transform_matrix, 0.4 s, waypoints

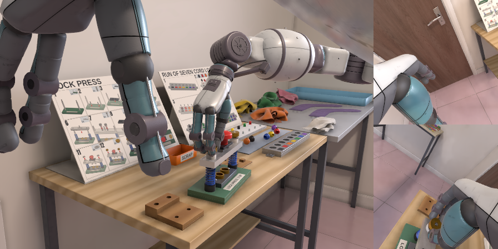R 712 -105 136, 0 -1 -100, 13 99 -1, 19, tips 21 37 153, 34 77 154, 9 76 154. L 599 428 306, 0 0 -100, -100 0 0, 119, tips 22 14 152, 30 -130 154, 6 -130 154. Base. Camera 396 625 387, 45 -86 -24, -88 -47 2
right matrix: -0.992 0.129 -0.005 0.712 0.129 0.992 -0.005 -0.105 0.004 -0.006 -1.000 0.136; gripper: 0.019; thumb: 0.021 0.037 0.153; index: 0.034 0.077 0.154; middle: 0.009 0.076 0.154
left matrix: 0.001 -1.000 -0.002 0.599 -1.000 -0.001 0.000 0.428 0.000 0.002 -1.000 0.306; gripper: 0.119; thumb: 0.022 0.014 0.152; index: 0.030 -0.130 0.154; middle: 0.006 -0.130 0.154
base: 0.000 0.000 0.000

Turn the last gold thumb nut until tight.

right matrix: -0.895 0.446 0.002 0.712 0.446 0.895 0.003 -0.104 -0.001 0.004 -1.000 0.138; gripper: 0.004; thumb: 0.024 0.060 0.145; index: 0.032 0.066 0.151; middle: 0.009 0.067 0.150
left matrix: 0.001 -1.000 -0.001 0.598 -1.000 -0.001 0.000 0.428 0.000 0.001 -1.000 0.306
